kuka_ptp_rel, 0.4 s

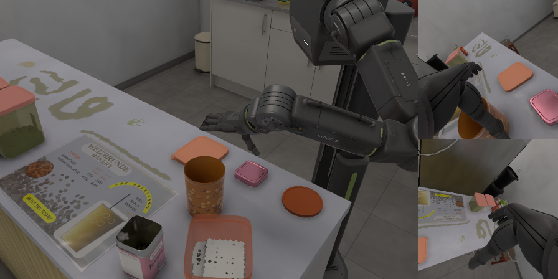R joints 157 7 -121 84 -55 71 -118, 474 30 1521, 0 0 -100, 100 0 0, 81, tips 13 -10 103, 18 89 104, 3 90 105, -11 90 102, -24 88 86. L joints -27 57 30 125 93 -68 -29, 370 318 1153, 2 -20 -98, -71 69 -16, 81, tips 13 31 89, 18 -110 90, 3 -110 90, -11 -111 88, -25 -104 71. Torso joints 936. Camera 483 978 1652, -7 -80 -59, -100 9 0

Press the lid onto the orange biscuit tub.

R: PTP_REL {A1 -0.22, A2 -0.19, A3 -0.02, A4 -0.45, A5 0.02, A6 0.10, A7 -0.21}
L: PTP_REL {A1 -15.58, A2 -21.44, A3 8.90, A4 5.72, A5 -8.90, A6 0.35, A7 -13.26}
